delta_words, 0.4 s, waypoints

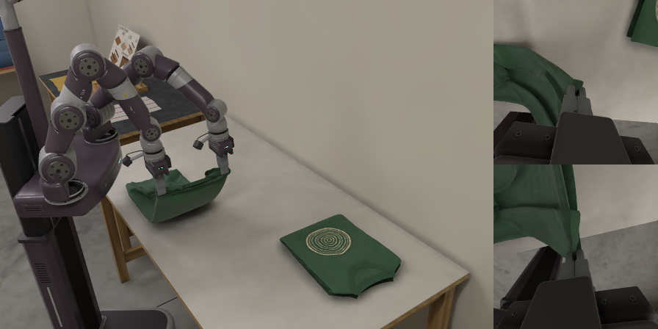R -339 869 1368, 1 100 0, 49 0 -87, 5. L -134 871 1485, 4 100 -1, 49 -3 -87, 5. Base. Camera 1137, -3 50 87, 100 6 0

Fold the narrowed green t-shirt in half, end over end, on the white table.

R right 1 near 2 close 3 L right 1 near 1 tipaway 0 close 2 B497504500
